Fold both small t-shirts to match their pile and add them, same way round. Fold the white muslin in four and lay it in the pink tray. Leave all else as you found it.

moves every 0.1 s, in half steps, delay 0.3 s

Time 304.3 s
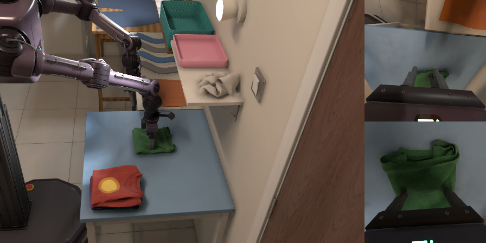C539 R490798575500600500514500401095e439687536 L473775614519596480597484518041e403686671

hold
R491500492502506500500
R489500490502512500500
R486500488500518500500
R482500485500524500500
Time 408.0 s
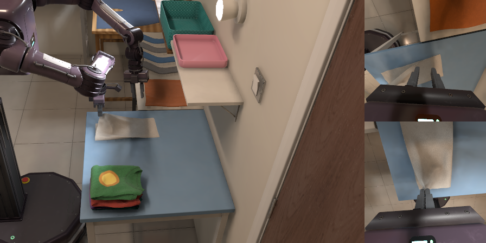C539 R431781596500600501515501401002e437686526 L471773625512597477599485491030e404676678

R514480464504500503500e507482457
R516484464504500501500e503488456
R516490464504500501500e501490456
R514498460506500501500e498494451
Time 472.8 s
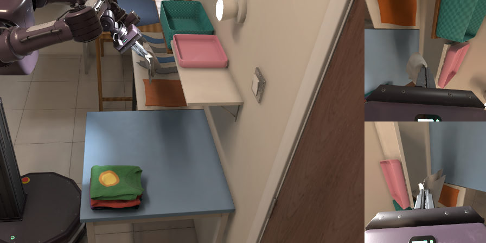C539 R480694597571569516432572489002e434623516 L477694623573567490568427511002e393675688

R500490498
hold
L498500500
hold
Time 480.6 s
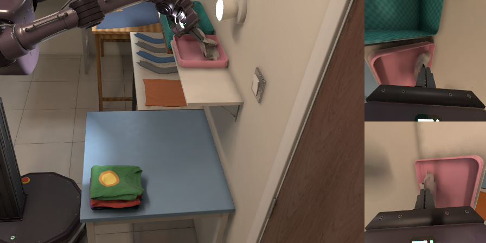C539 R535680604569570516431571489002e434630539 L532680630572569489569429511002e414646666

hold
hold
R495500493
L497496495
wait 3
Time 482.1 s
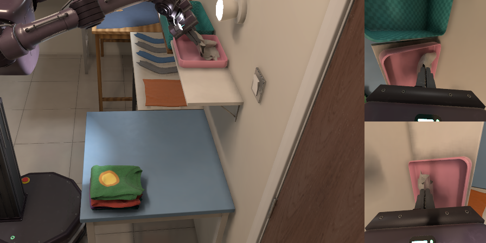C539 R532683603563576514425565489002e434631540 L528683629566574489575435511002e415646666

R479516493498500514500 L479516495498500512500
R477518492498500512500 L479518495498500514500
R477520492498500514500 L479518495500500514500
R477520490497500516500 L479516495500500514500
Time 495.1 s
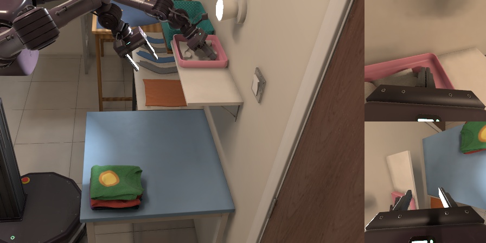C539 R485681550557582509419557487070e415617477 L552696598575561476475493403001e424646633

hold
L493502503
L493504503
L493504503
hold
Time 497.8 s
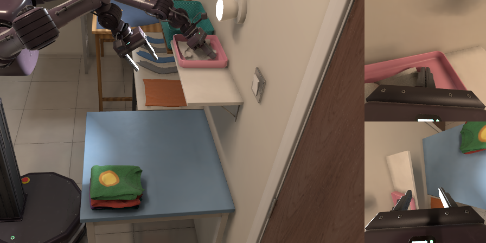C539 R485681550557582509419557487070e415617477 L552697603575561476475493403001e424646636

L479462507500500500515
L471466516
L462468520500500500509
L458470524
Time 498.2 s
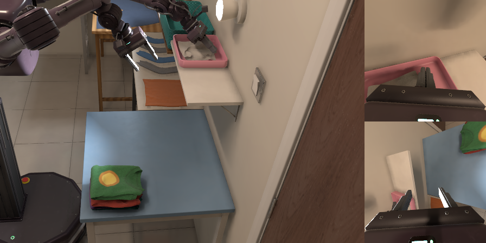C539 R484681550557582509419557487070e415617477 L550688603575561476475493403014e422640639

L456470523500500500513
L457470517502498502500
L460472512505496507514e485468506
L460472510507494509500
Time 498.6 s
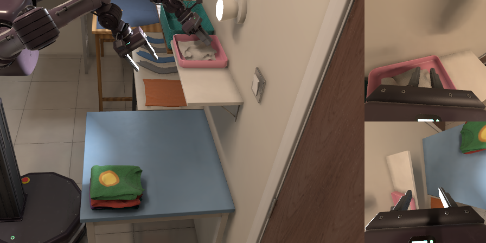C539 R485681550557582509419557487070e415617477 L543681607575561477475493403032e417632651

L460472508507494509512
L460474508507494509500
L460476508507494507506
L467480505505496505500
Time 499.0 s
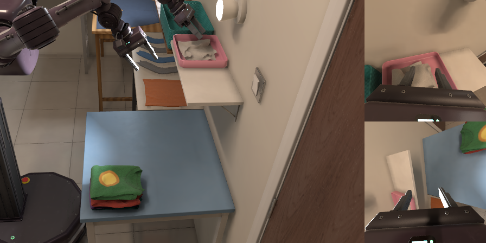C539 R484681550557582509419557487070e416617477 L534675610573565482479496402059e413624653

L475486504503496505500
L486492502
hold
hold
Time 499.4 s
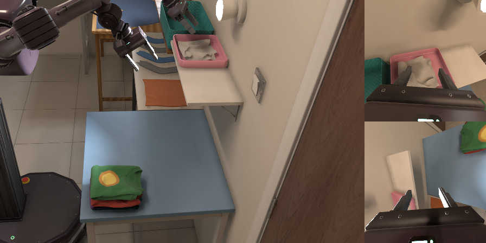C539 R484681550557582509419557487070e416617477 L527671611571569487483499401069e409619654

hold
hold
hold
hold
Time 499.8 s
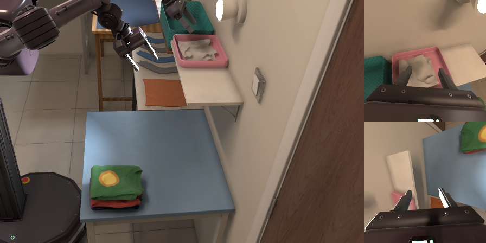C539 R485681550557582509419557487070e416617477 L527670611570570488484499401069e409619653

L498498500
hold
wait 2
L500502502502500502495
L502506500502498502500
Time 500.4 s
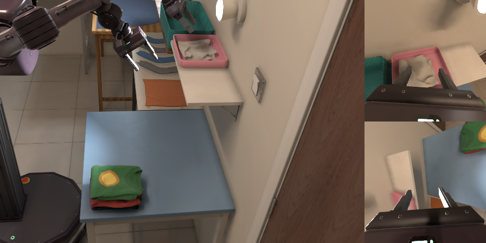C539 R484681550557582509419557487070e416617477 L527670611570570488484500401069e410619653

L506512499500496502494
L510516500499496504494
L510520500501496506494
L510520502501496504494
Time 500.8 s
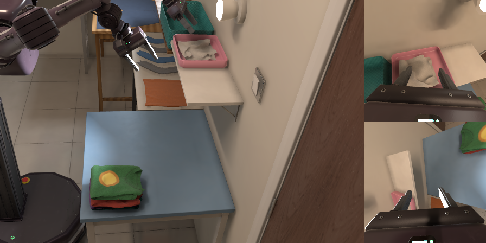C539 R484681550557582509419557487070e416617477 L528671611569571489484500401063e411620651

L508520501501496504494
L506520501501496504494
L506520499499496504494
L506520501499494506494
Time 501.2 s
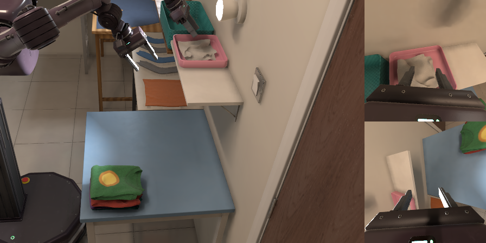C539 R485681550557582509419557487070e416617477 L531676611567574491488500401051e414623646

L504522501501494506494
L504520501501496504494
L504522503499496504494
L502522502500496502494
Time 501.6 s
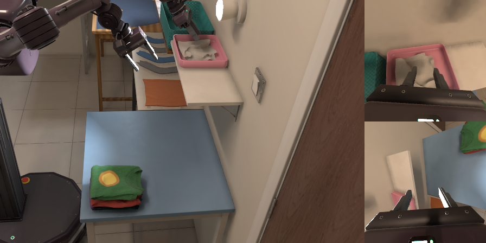C539 R484681550557582509419557487070e416617477 L533681610564577494491500400039e417626640

L502522502500498500494
L502522502500500500494
L502522502500500500494
L500524502500500500494
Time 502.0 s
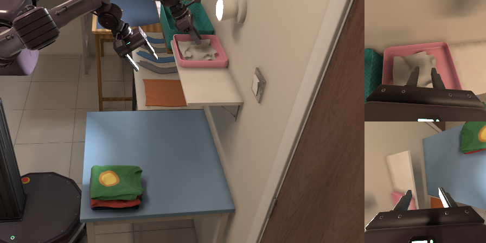C539 R485681550557582509419557487070e415617477 L535686610562578496494500400027e419629638

L498522502500500500494
L498522502500500500494
L495524503500500500494
L493522503
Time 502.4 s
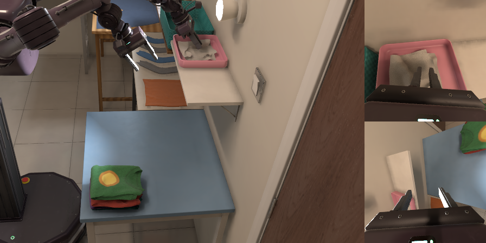C539 R485681550557582509419557487070e415617477 L536691610562579496494500400015e420632637

L495514503500500498497
L496510501
L496506501500500500497
hold
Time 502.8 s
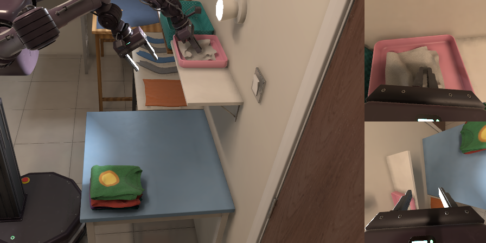C539 R485681550557582509419557487070e415617477 L536696610562579496494500400003e421634638

hold
L494500501
L492502501
L491502503
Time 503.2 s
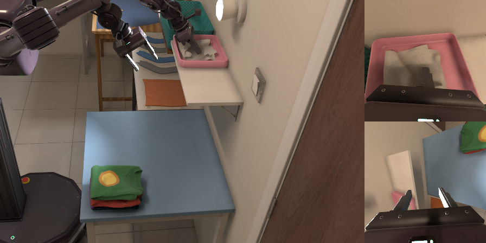C539 R484681550557582509419557487070e415617477 L536697610562579496494500400000e421635638

L489502502
L488502502
L488502502
L488502502
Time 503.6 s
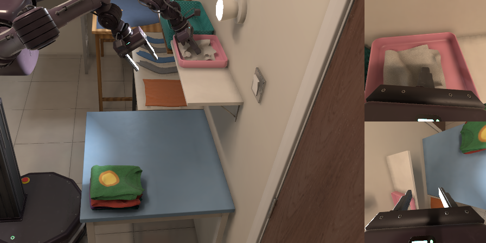C539 R484681550557582509419557487070e416617477 L535697610562578496494500400000e421634639

L488502502
L488502502
L486502502
L486502502
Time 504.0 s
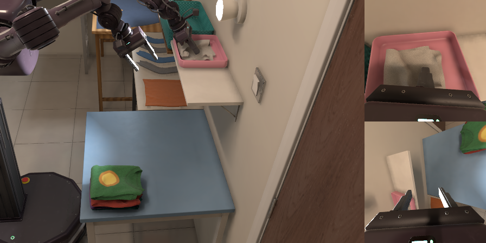C539 R484681550557582509419557487070e416617477 L534697610562578496494500400000e420633641

L486502502
L488502502
L488502502
L486502502
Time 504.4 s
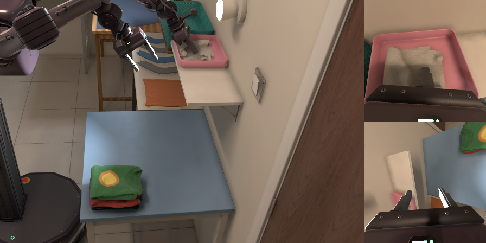C539 R484681550557582509419557487070e416617477 L532697610562578496494500400000e419632643

L486502502
L488502502
L490502500
hold
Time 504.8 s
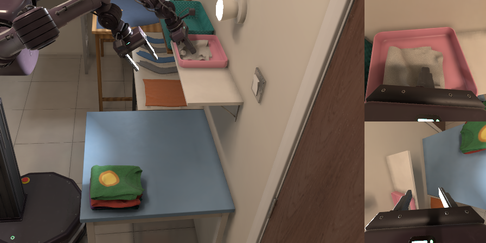C539 R484681550557582509419557487070e416617477 L530698610562578496494500400000e418631645

hold
hold
L498502502
hold
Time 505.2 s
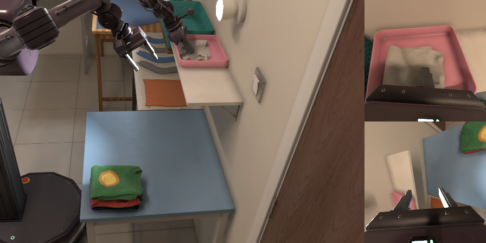C539 R484681550557582509419557487070e416617477 L529698610562578496494500400000e418631645

L500502502
L502502502
L504502503
L504502503
L504502503
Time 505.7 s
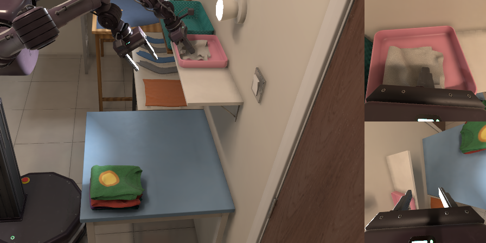C539 R484681550557582509419557487070e416617477 L529698610562578496494500400000e419631645

L504502503
L504502503
L504502503
L504502501
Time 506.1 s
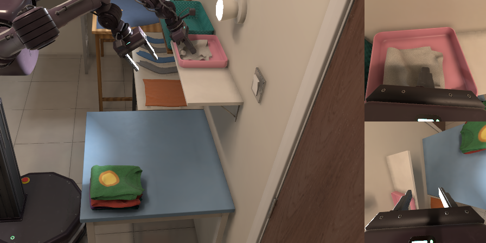C539 R484681550557582509419557487070e416617477 L531698610562578496494500400000e419632643

L502502500
L502502502
hold
hold
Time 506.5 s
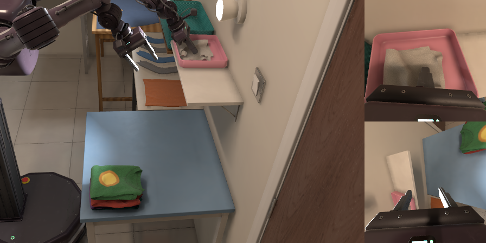C539 R484681550557582509419557487070e416617477 L532697610562578496494500400000e420633642

hold
L498492502
L498482502
L495468503
L491458503500500500512
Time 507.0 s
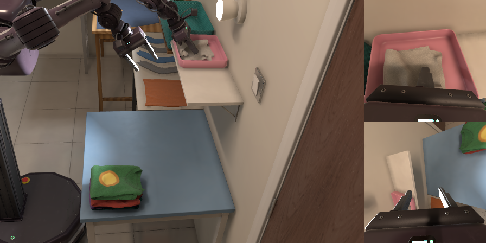C539 R484681550557582509419557487070e416617477 L533697610562579496494500400000e420633641

L488452502
L483454503500500500526
L479456507e488476500
L476458508498500500533
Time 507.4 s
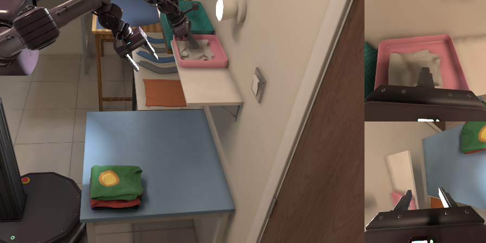C539 R485681550557582509419557487070e415617477 L532689610562579496494500400003e418629641

L477458506498498498500
L479456507501494494537
L479456505501492492500
L481460503499492494525
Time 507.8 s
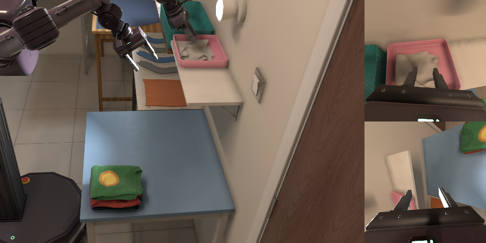C539 R485681550557582509419557487070e415617477 L528680611562578496494499400051e415623644

L483468503499494494500
L488478502
L493488503500498498500
hold
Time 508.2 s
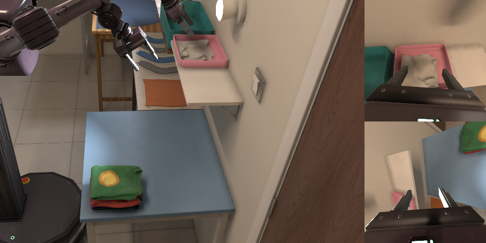C539 R484681550557582509419557487070e415617477 L525671612567575500500500400090e411618647

hold
hold
L496498501
L498498500500500500495
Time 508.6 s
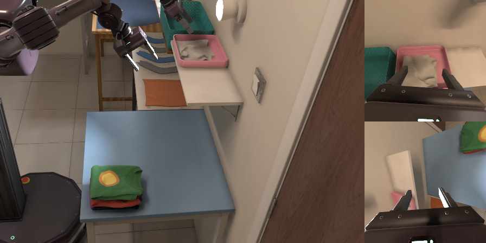C539 R485681550557582509419557487070e415617477 L524670612567574501501500400090e411618647

L501502496500502500500
L505506493498504498494
L512508490498504498500
L516510488498506498494
L515512484498506498500
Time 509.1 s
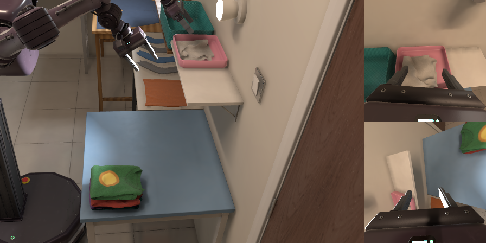C539 R484681550557582509419557487070e415617477 L525671611567574500500500400084e411618646

L514514486499506496494
L512514488499506496500
L512512490498506498494
L512514490498506498500
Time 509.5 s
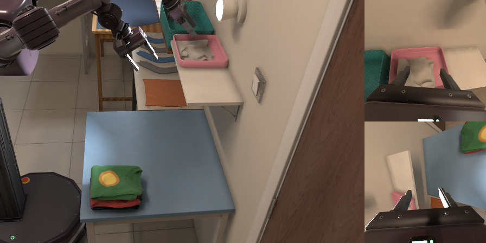C539 R485681550557582509419557487070e415617477 L529673608568573496496499400072e414621644

L514516490499506496494
L513516492501506496500
L511516494500506498494
L509516493498506498500
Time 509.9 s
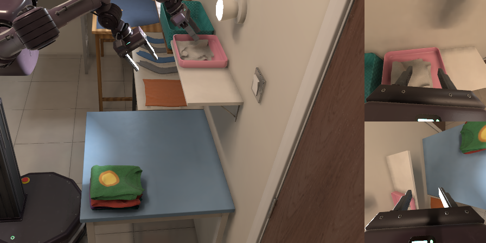C539 R484681550557582509419557487070e415617477 L533677605570571492491498400060e416624643

L509518493498506498494
L509518495498506498500
L509516495498504498494
L507520497
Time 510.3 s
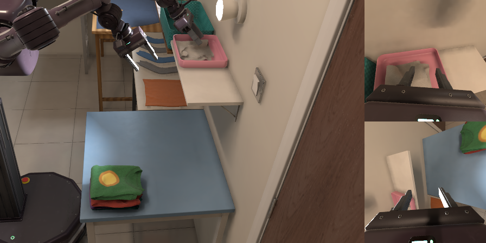C539 R485681550557582509419557487070e415617477 L536681603570570489486498401048e418628642

L509520497500500498494
L509520497
L507522497500500500494
L506522499
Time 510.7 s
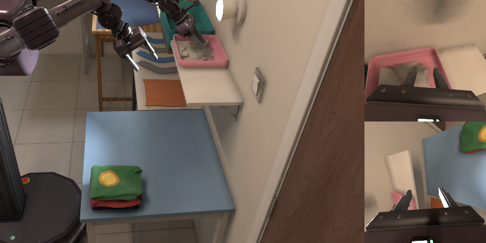C539 R485681550557582509419557487070e415617477 L539685602571569487484497401036e419631640

L502524500498500500494
L498522502
L495524503500500500494
L495522503
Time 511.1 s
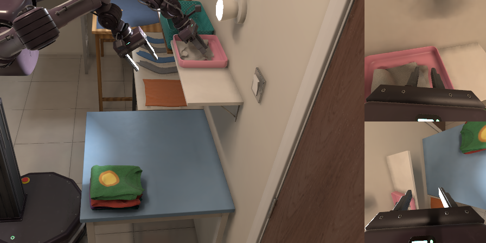C539 R485681550557582509419557487070e415617477 L541690601571569487484498401024e421635638

L496520501500500498494
L496516501
L496508501500500500496
L495502503
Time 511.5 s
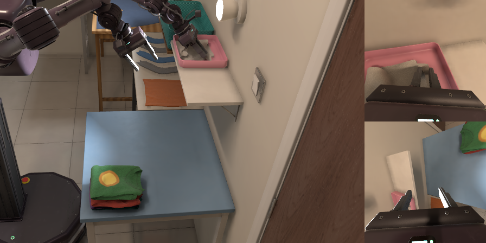C539 R484681550557582509419557487070e415617477 L542696601571569487484497401012e422637639

L495502503500500500497
hold
hold
hold
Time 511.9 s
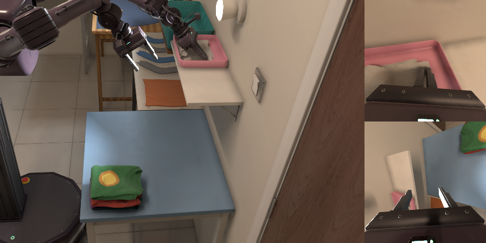C539 R484681550557582509419557487070e415617477 L541697601571569487484498401000e422638639

L497502504
L499502504
L499502506
L501502508
L503502509
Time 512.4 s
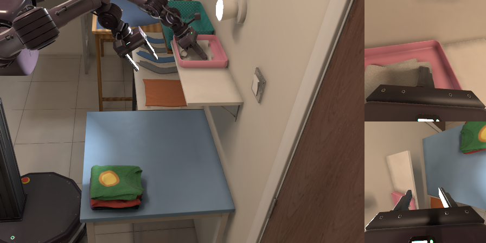C539 R484681550557582509419557487070e415617477 L542697601571569487484497401000e422638639

L503502509
L503502509
L501502508
L501502508
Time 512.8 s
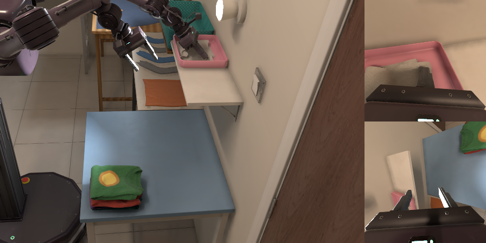C539 R484681550557582509419557487070e415617477 L543697602571569487484498401000e422639638

L500502510
L501502508
L501502508
L501502506
